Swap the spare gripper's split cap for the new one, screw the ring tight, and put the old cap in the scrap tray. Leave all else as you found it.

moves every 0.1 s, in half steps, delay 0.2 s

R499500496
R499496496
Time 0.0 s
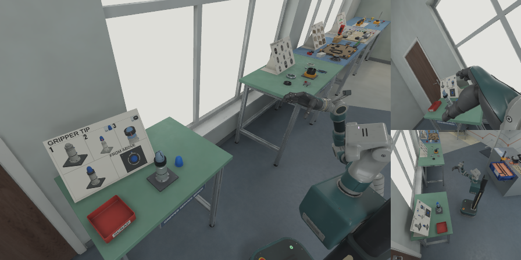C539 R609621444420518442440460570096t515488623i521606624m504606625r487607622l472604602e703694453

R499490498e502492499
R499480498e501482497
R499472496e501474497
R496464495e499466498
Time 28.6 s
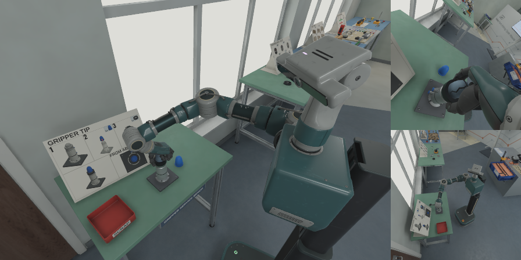C539 R460675412501600500579499561054t515511625i524581626m506579625r490540566l479539560e511606427

R504498499500496500500t502528495i499488499m499489498r500500497
R504498501500472500500r500500497l501500497
R503498501500442500500t502530493i499484497m500487497r500500497
R501498504501414502500i499483497r500500497l501501498e517468526
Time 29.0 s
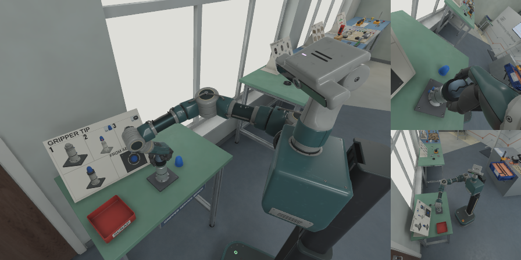C539 R459675411501600500577499564050t515514625i523581626m506578625r490540563l479539557e511606427

R501498504501392502500r500500497l500501498
R499498503501382502500i499484497m500488497r500500497l500500498
R497498503500380500500t503528494i499486498m500489498l500500498e546460555
R496498501500382500500t503526495m500490498r500501498l500501498
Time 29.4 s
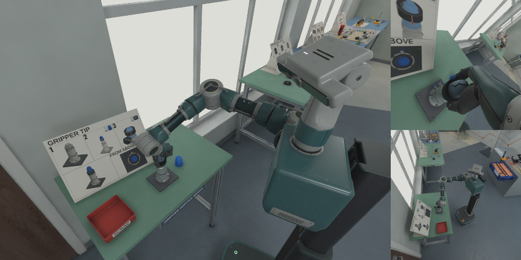C539 R460675412501600500519500598049t514514624i524580625m506578625r490540560l479540554e515600433

R497498499501382502500t504525495i499488498m500491498e566470563
R497498497501380502500t504524495m500492498l500501499
R498498494501382502500t504523496i499489499r499501499l500501499e575484558
R500498494498388501500
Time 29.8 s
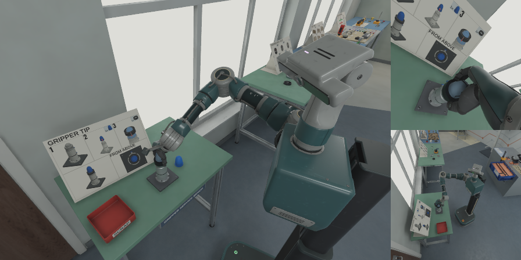C539 R459675413501600501428500569050t514514624i524580625m506577625r491541557l479541552e531592449

R501498491498392501500t503524496r499501499e559484536
R501498491498410501500i498487498m500491498r500502499e537478518
R503498489498434501500
R503498489498448501500t504524496i499485498m500489498
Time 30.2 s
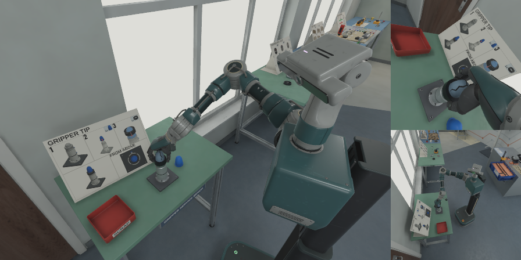C539 R459675413501600501400501506050t514515624i524581626m506579625r490541556l478542551e541589456

R503498491498454501500
R503498491500454500500t506525495m501488497e500500500
R503498491500454500500e509540514
R503498491499450498500e516576524
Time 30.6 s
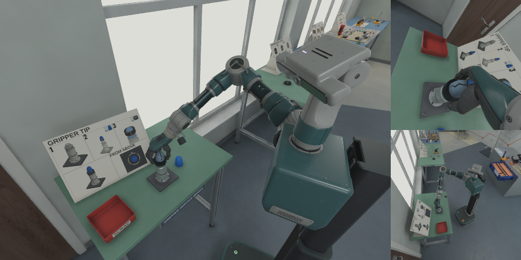C539 R459675413500600502407501463050t513515624i523581625m505579625r490543556l478542551e544585457

R505498490497448499500
R505496490497446499500
R507496489497444499500
R507498489499430498500
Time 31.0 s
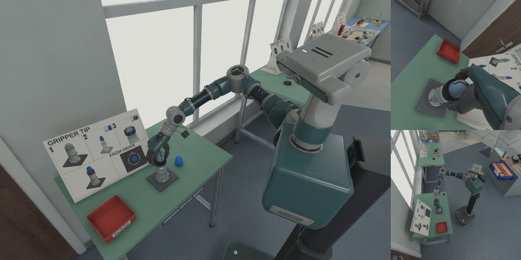C539 R458675413499600501424500435050t514514624i523580625m506578625r490543556l478542551e546596460

R507498489499412496500e454546473
R507498489499396496500e431536454
R509496489499386496500e413528437
R509498489499380496500e406522420
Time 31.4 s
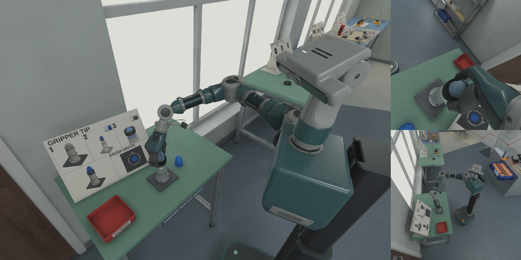C539 R458675412499600501480501402050t514515624i523581626m506578625r490543556l478542551e537608455

R509498489501378496500e404512406
R510498491501378496500t505525495m500490498e412506400
R510498493501380496500e421500401
R510498493503390495500e442494415
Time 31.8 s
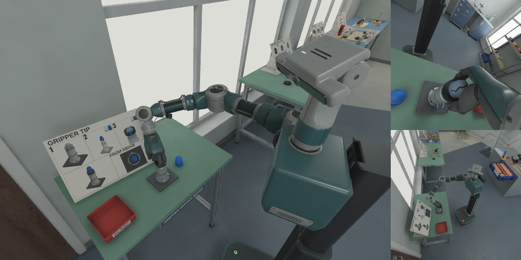C539 R458675411498600500554501416050t515514624i523580625m506577625r490543556l478542551e523610443

R508496493503408497500t503525495i498488498m501492498
R507496496501436497500
R505498496501470497500
R505498496
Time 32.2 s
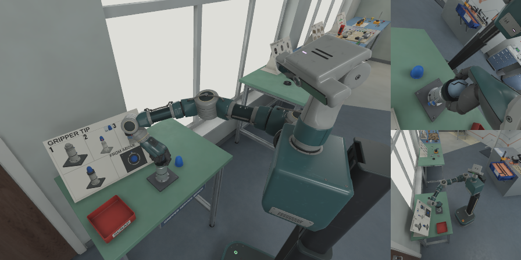C539 R459675411499600500598501478050t517513625i523580625m506577625r490543556l478542551e511609427

Rt500526495
hold
Rt500513498i500494499m500496499
R505498496501502497500t501500500i500500501m500499500
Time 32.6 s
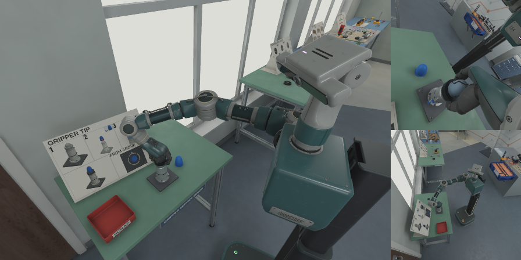C539 R459675411500600500598500482050t516513624i523580625m506577625r490543556l478542551e511609426

Rt501499500i500501500m500501500
Rt501499500i500502500m500502500
R503498497500518500500t501499500i500502500m500503500
R504498499500546500500t501499500i500503500m500503500
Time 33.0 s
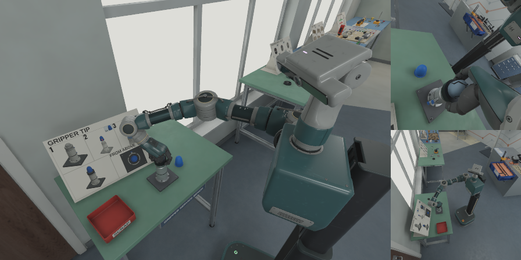C539 R459675411501600500598499481055t517510624i523581625m506578625r490543556l478542551e510609426

R504498501500576500500t500494500i500508500m500509500r500499504l500499503e520508536
R503500501500602500500t499494500i500506500
R502498499501616502500t498496500r500497504l501498506e561506581
R504498499500620500500t499500500i501500500r500499505l500499503
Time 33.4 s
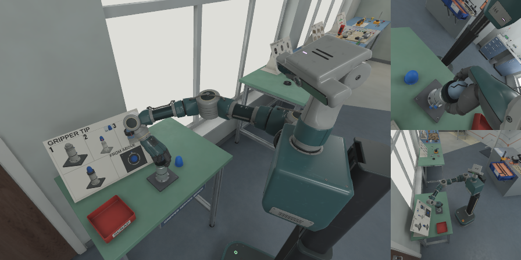C539 R459675411501600501582500443065t517506624i523587626m506585625r490542558l478541553e513610430

R504496499498620501500r500499505l500500503e584496587
R501498497499620503500t500502500r500501503l500500502
R501496497499614503500r500500502e590480568
R501498497499606503500r500500502
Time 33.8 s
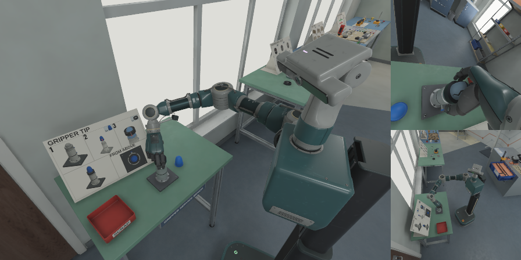C539 R459675412501600502497502400069t515504624i524588626m506588625r490540564l478540558e534609452

R499498496499596503500l500500501
R501498496499576503500e538456520
R501498496499560503500e514440504
R501498496500552500500l501499501
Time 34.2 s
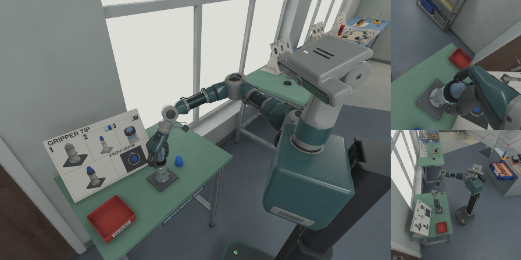C539 R459675412501600501438501422068t516505624i524588626m506588625r490540566l478540559e544604459

R501498496500550500500
R503498497500550500500
R503500497500550500500e493468490
R503500495500548500500e504510505
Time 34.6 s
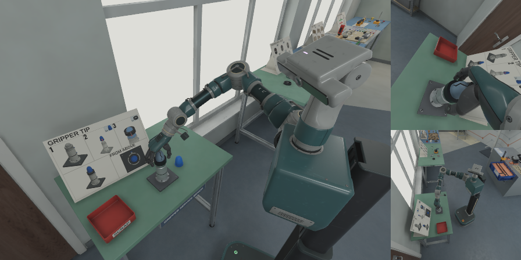C539 R459675412501600501411501455068t516505624i524588626m506588625r490540566l479539560e545588458

R501500497500548500500e511540515
R502500499500548500500e509550514
R500500500501558502500
R500500500501576502500
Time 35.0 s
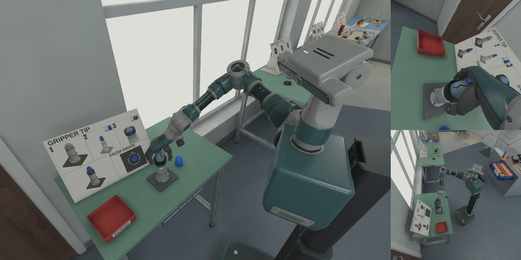C539 R459675412501600500401501489068t516505624i524588626m506588625r490540566l479539560e546593459

R499498498500592500500e452516473
R499500498500606500500
R499500498502616499500e423512447
R501500497501620497500
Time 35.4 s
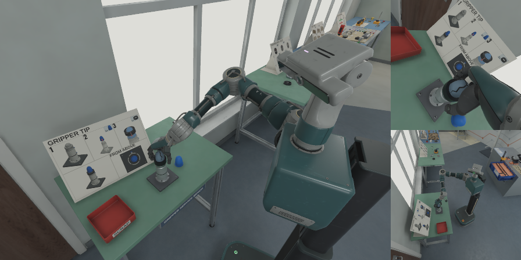C539 R459675413500600500415500552068t516505624i524588626m506588625r490540566l479539560e537598455

R503498497501620497500
R505500494501620497500e429530434
R506502492499620498500
R506500492499620498500
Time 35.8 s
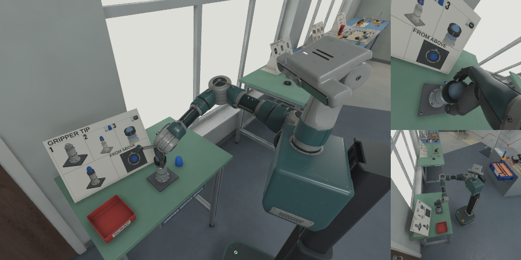C539 R459675413500600500475500597068t516505624i524588626m506588625r490540566l479539560e525602445

R506500494499618496500
R505500494499602498500
R503500495501580497500e467450454
R501498496502548499500
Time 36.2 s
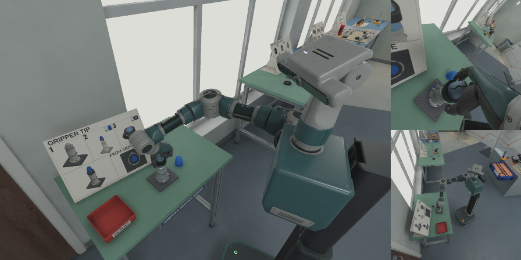C539 R460675412500600500565500576068t516505624i524588626m506588625r490540566l479539560e514612431

hold
hold
hold
R502500499t499502500i500499500m500498501
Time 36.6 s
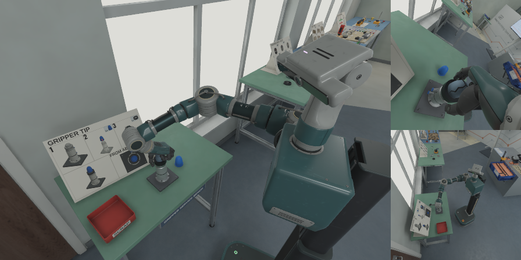C539 R460675412501600501580499560068t516505624i524588626m506588625r490540566l479539560e511604427

R502500499500498500500t499508500i500493500m500492501
Rt500512500i500489500m500488500
Rt500505500i500489500m500493500
Rt500498500i500495500m500495500
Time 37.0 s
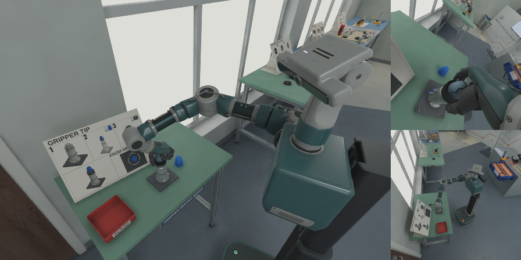C539 R460675412501600501579499561059t515509625i524584626m506583626r490540566l479539560e511604427

R504498499500496500500t500504500r500500499
R501498497500472500500t501518498i499493499m500493498r500500497l500500498
R499498498500446500500t502529496i499489498m500489497e503458501
R500498500500418500500t502530494i498487497m500488496r500500497l501500497
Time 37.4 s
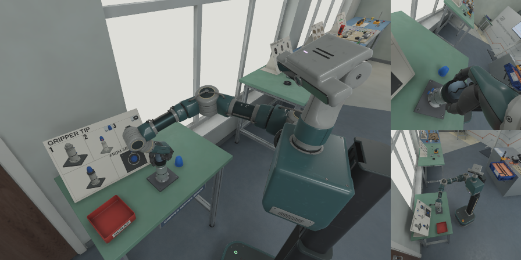C539 R460675412501600500577499564053t515509625i524578626m506576626r490540566l479539560e511604427

R500498500501400502500t502531494i498484497m500485496r500500497e521452527
R498498501501392502500t502529494r500500497l501501497
R497498499500390500500t501528495m500486496r500500497
R497498499500390500500t502526495i499485497m500487496r500500497l500500498e547464550
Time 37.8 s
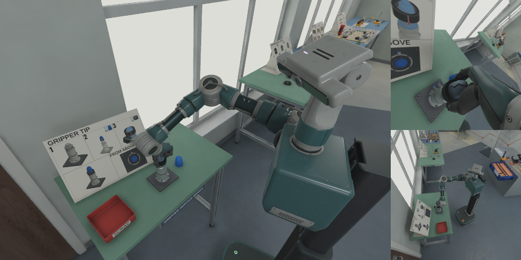C539 R460675413500600501513499599050t515512624i524578625m506576625r490540562l479539556e516593433

R497498497500390500500t501525496i499486498l500500498
R498496494500390500500t502524496i499487498m500488497r500501497l500500498
R500496494500390500500t502523496l500501498e569486560
R501498491499392503500t502522497i499487498m500489497
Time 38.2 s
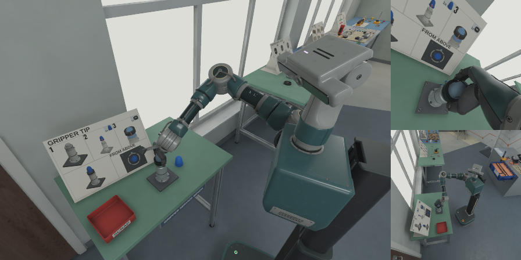C539 R459675413501600501436500577050t514512624i524578625m506576625r491540558l479540553e528587445

R503496491499396503500t502521497r499501499l500501499e569512554
R503496491498406501500l500501499
R505498490500418500500m501487497r499501499
R507498487498426501500r500502499
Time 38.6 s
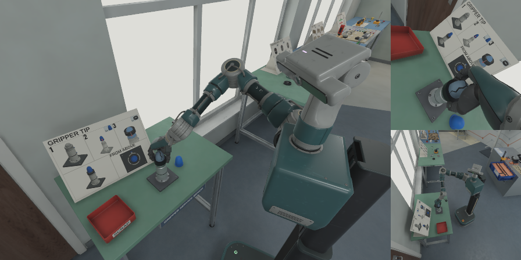C539 R459675413501600501401501512050t514513624i524579626m505577626r490542557l478541551e541587456

R507498487497438499500
R505498490497452499500
R505498490497458499500
R505498490499460498500t506520497m500486496e515552522
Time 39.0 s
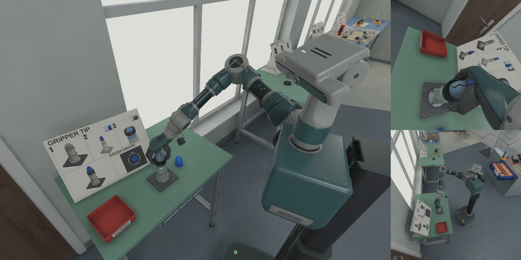C539 R459675413500600502405501469050t512513624i524579626m506578626r490543556l478541551e543583456

R505498490499458498500e520584529
R508496491499448498500e518600526
R508496491499436496500e504608513
R508496491497428497500t506521497i498486498m501486496e489602497
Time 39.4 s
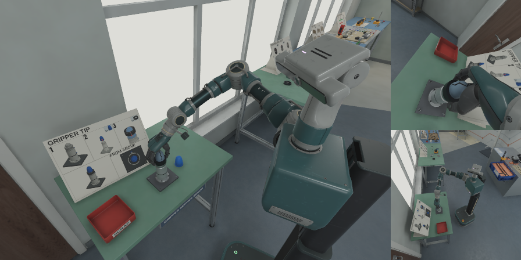C539 R458675413499600502423501436050t513513624i524579626m505577626r490543556l478541551e546596460

R510496493497416497500e469580480
R510498491499400496500e437550459
R510498491499392496500
R510496491499390496500
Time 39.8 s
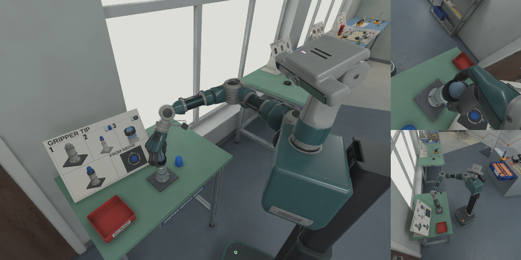C539 R458675412498600502475501403050t514513624i523579626m505577626r490543556l478541551e540612456

R510494493498402494500t505523496
R510492493500420494500e429492434
R509492495501450496500e457482457
R507488496
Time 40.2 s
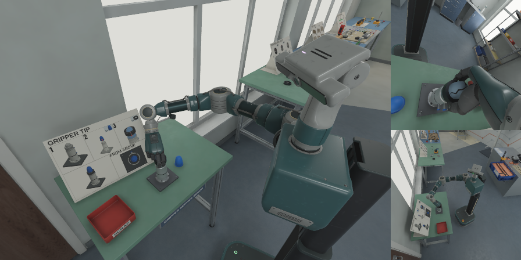C539 R459674411499600500544501410050t515511624i523577626m506575625r490543556l478541551e524613444

R508490498499496496500i499489498m500490497
hold
hold
R505472490
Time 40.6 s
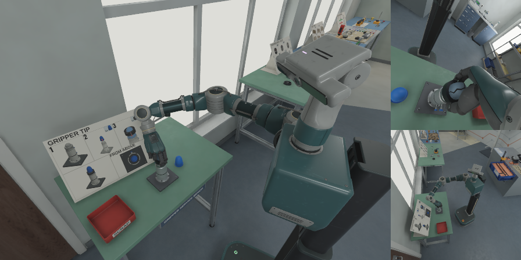C539 R459673411499600500552501415050t515511624i523577625m505575625r490543556l478541551e522611442

R505446484
R506418486
R505408488499506498500t500524496e501456504
R507418481500530500500e522458523
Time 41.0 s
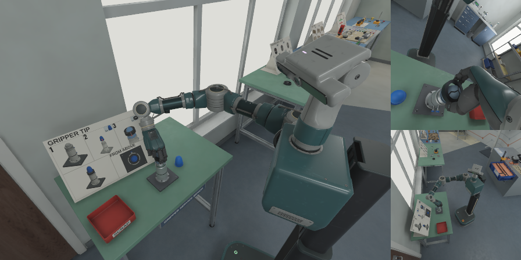C539 R459666410500600500552500415050t517511624i524578625m505575625r490543556l478541551e522609442

R514442471502556499500e542472541
R521464460499578498500e565480555
R523480453497592499500
R524508450498596501500
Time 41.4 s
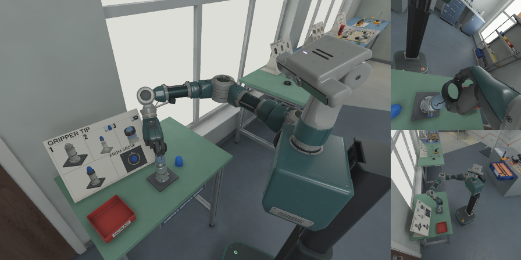C539 R461650404500600501518501402050t516511624i524578625m505575625r490543556l478541551e531600451

R521538452500592500500
R518574457498580501500t499523496e539496524
R513598462498568501500e521498512
R513606469498558501500e500502500
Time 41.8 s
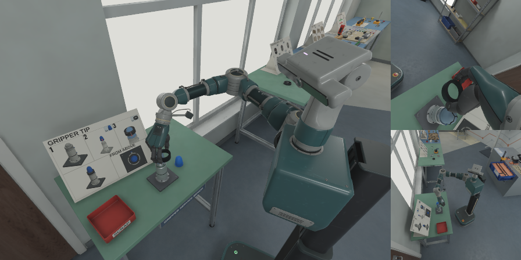C539 R466657395501600502454502411050t516511624i524578625m505575625r490543556l478541551e544597459

R512604471498550501500
R513600473501546502500
R513600473500546500500
R511600476500544500500
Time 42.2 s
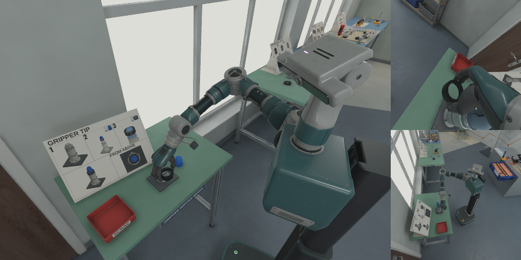C539 R468677390501600501426501432050t514511624i524577625m505575625r490543556l478541551e543597458

R510602478501542502500
R507596483501536502500
R505578490501522502500
R503554495
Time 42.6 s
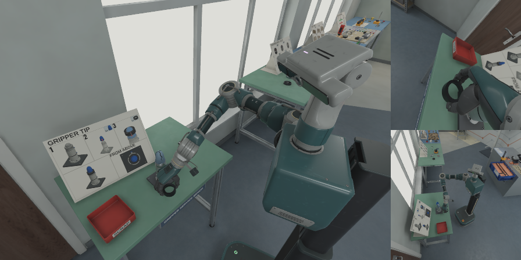C539 R470700385501600500408501461050t514511624i524577625m505575625r490543556l478541551e539618455

R503526495
hold
Rt502525496
hold
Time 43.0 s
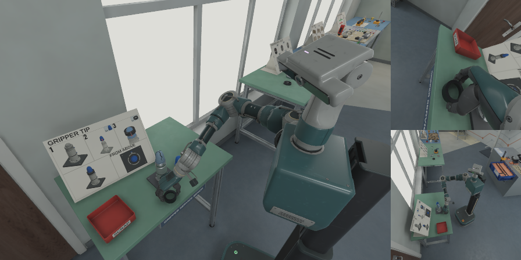C539 R470706385500600500407500464050t514511624i524577625m505575625r490543556l478541551e540624454

Rt501515499i499493500m500494499
R502510499502502499500t500503500i500499500m500499500
Rt500499500i500501500m500501500
Rt500499500i500502500m500502500
R504500501t500498500i500502500m500502500
R506478500499500498500t500498500i500503500m500503500
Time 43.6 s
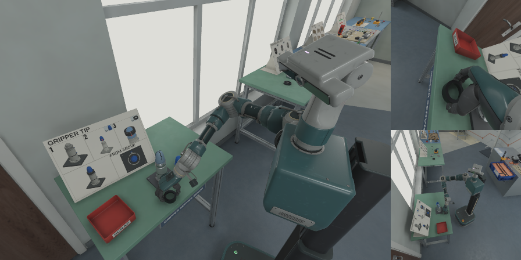C539 R470706385500600500406500465053t514509624i524578625m505576625r490543556l478541551e540624454

R514454504495510497500t501494500i500509500m500510500r500498502l500499501
R533440513489530497500t501491500i500513500m501515500r500499504l500499503
R553438523480546496500t501494500i500510500r500497504l501497504e566494536
R566442530474558498500t501498500r500499505l501499505e583500539
